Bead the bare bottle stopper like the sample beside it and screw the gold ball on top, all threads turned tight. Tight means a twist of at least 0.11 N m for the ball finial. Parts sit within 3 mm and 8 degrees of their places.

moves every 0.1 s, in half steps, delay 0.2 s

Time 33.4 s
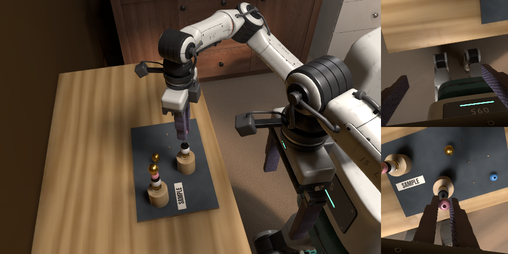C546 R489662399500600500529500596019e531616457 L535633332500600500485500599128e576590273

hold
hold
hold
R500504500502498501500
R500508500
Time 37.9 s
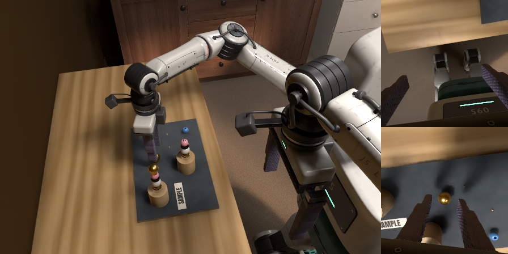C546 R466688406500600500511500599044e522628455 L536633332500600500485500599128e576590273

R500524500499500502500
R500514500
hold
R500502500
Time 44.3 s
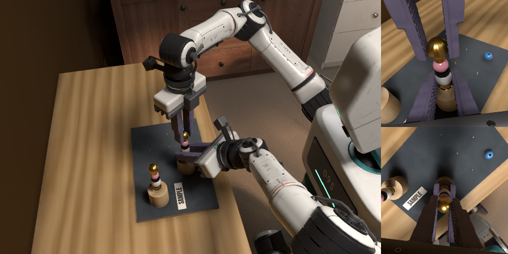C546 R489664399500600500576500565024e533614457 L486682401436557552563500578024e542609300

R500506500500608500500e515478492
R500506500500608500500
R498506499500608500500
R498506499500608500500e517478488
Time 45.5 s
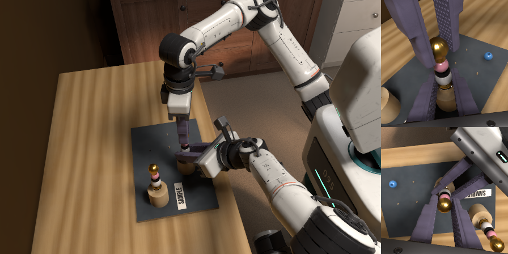C546 R489664399500600500482500402024e540604454 L486682401436557552563500578024e542609300

R497504501500608500500e498502504
R497504501500608500500e499500502
R497504501500608500500e499504502
R497504501502608501500
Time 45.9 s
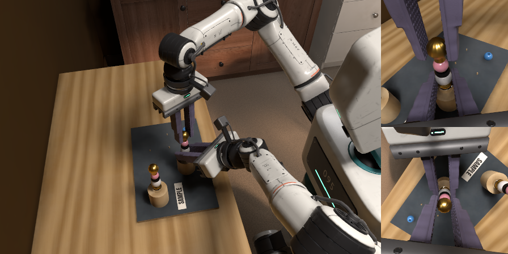C546 R489664398500600500416500447024e539605454 L486682401436557552563500578024e542609300

R497504501502600501500
R499504502500562500500
R499504502500522500500
hold
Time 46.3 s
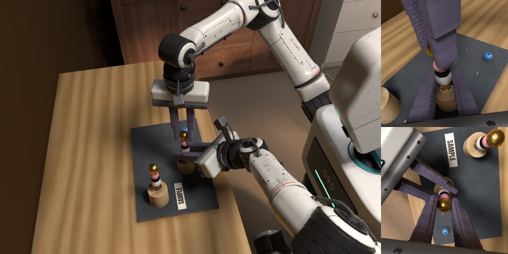C546 R489664398500600500403500523024e540603453 L486682401436557552563500578024e542609300

hold
R499504502502500501511
R499502502
hold
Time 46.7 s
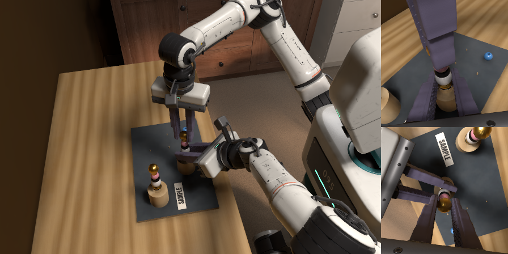C546 R489664398500600500405500532024e541603453 L486682401436557552563500578024e542609300

hold
hold
hold
hold
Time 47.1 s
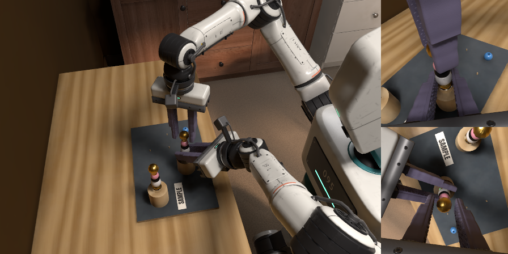C546 R489664399500600500405500532035e541603453 L486682401436557552563500578024e542609300

hold
R500500500500454500500
R500500500500408500500
R500502500500394500500
R500500500500394500500
R500500500500394500500
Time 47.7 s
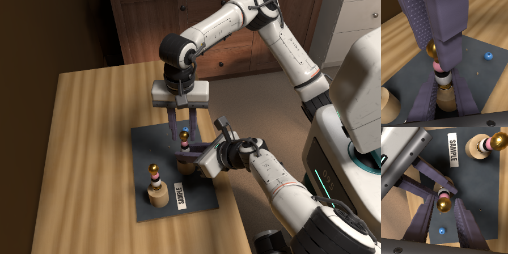C546 R489664399500600500400500498035e539605454 L486682401436557552563500578024e542609300

R500500500500394500500e486518506
R500500500500394500500
R500500500500394500500
R500502500500394500500
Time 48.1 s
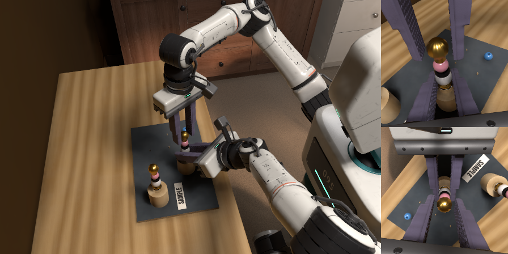C546 R489664399500600500433500425035e535610456 L486682401436557552563500578024e542609300

R500502500500392500500e487516503
R500500500500392500500
R500500500500394500500
R500500500500394500500
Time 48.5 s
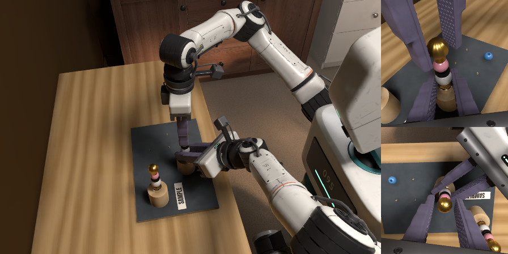C546 R489664399500600500510500400035e532615458 L486682401436557552563500578024e542609300

R500500500500394500500e489514499
R500500500500394500500
R500500500500394500500e499500497
R500500500501392498500
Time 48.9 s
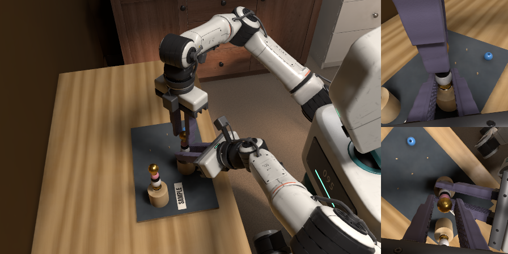C546 R489664399500600500580500439035e529619458 L486682401436557552563500578024e542609300

R500500500500392500500e496502498
R498502499500394500500e502496501
R500500500500394500500
R500500500500394500500e503496499
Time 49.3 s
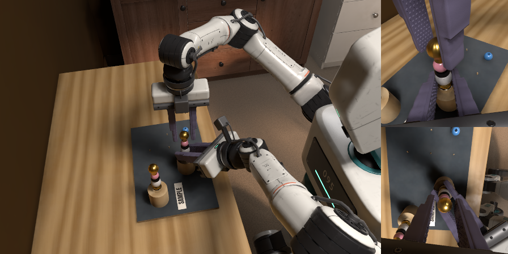C546 R489664399500600500598500518035e528620458 L486682401436557552563500578024e542609300

R500500500500394500500
R500498500500392500500e498502499
R499502502500392500500e502496501
R500500500500394500500
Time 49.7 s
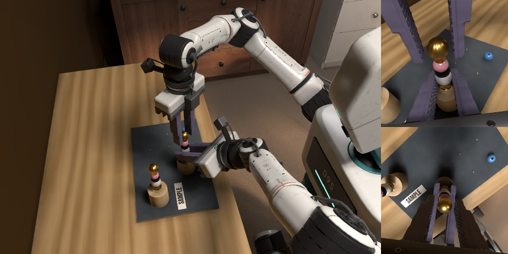C546 R489664398500600500554500584035e528620458 L486682401436557552563500578024e542609300

R500500500500394500500e493512501
R500502500500392500500
R500500500500400500500
R500500500500440500500
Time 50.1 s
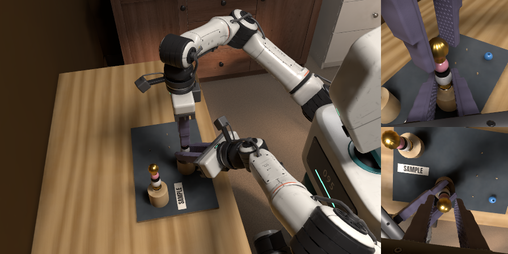C546 R489664399500600500475500597035e528621458 L486682401436557552563500578024e542609300

R500500500500480500500
R500500500
R500500500502500501476
hold
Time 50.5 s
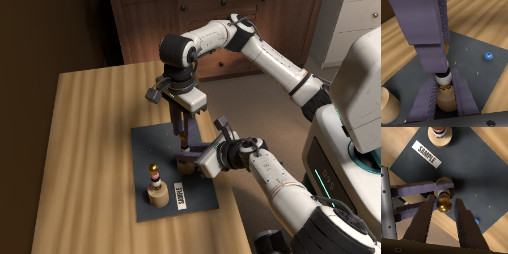C546 R489664399500600500433500574035e526624458 L486682401436557552563500578024e542609300

hold
hold
hold
hold
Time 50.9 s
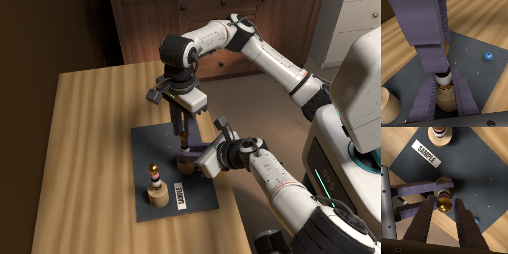C546 R489664399500600500433499574026e526624458 L486682401436557552563500578024e542609300

R500500500500508500500
R500500500500546500500e507488499
R500500500500586500500
R500500500500602500500
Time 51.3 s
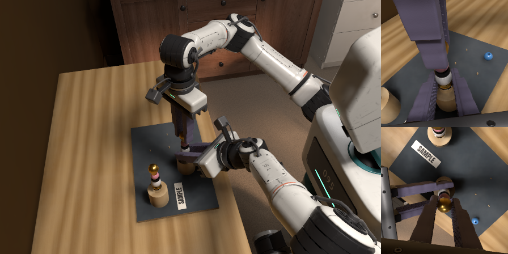C546 R489664399500600500435499576024e526623458 L486682401436557552563500578024e542609300

R498500499500604500500e512482499
R498500499500606500500
R500500500500606500500
R500500500499606502500e513482500
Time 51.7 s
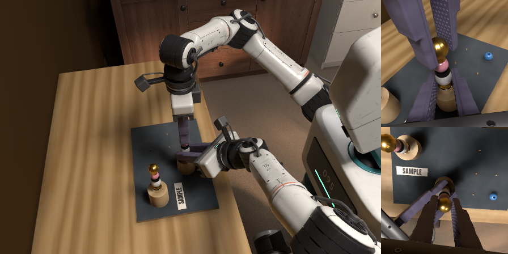C546 R489664399500600501501499600024e528620458 L486682401436557552563500578024e542609300

R500500500499606502500
R500500500500604500500
R498500499500604500500e513478495
R500500500500606500500
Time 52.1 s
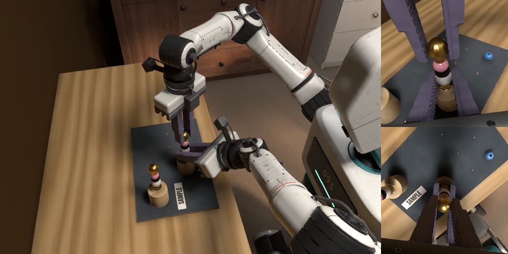C546 R489664399500600500574500567024e531616457 L486682401436557552563500578024e542609300

R500500500500606500500
R500500500502606501500e516478495
R500500500502606501500
R500500500500604500500
